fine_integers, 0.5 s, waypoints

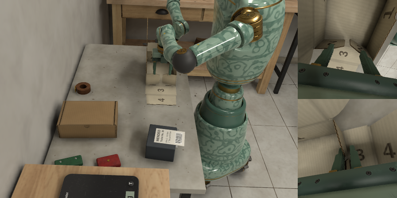R 407 -110 35, 53 1 -85, 2 -100 0, 14. L 389 113 79, 1 0 -100, -100 -2 -1, 66. Base. Camera 475 1361 911, -2 -78 -63, -100 -1 5
40667,-10990,3464,-30112,-226,-8635,1406,38858,11267,7938,-22426,21942,-71,6561,0,0,0

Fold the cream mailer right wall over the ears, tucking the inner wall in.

40811,-11316,2590,-30038,-227,-8892,806,38898,11371,6830,-22448,21941,32,6704,-7,4,1
